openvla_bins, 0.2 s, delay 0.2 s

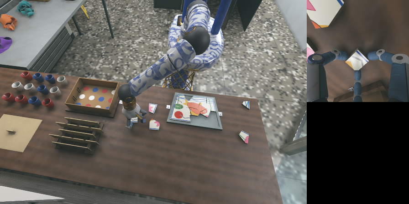R -110 94 822, -1 52 85, -97 22 -14, 52, tips 0 -34 135, 30 17 135, -29 17 135. Base. Camera 753, 0 -53 -85

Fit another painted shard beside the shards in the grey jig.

128 128 128 128 128 128 76 128 126 129 129 129 128 127 128 128 128 128 128
